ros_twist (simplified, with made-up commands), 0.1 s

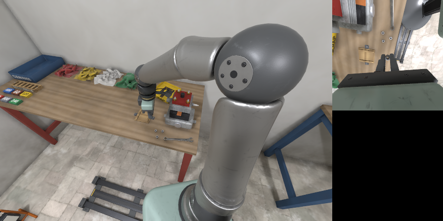R 426 142 188, 0 0 -100, -98 18 0, 12. Head -10 48. Camera 9 137 679, 66 -11 -75, -17 -99 0

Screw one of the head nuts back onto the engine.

twist: {linear: {x: 0.098, y: -0.202, z: 0.119}, angular: {x: 0.00, y: -0.01, z: 1.37}}
gripper: {position: 0.000}
head: {pan: 0.00, tilt: 0.00}
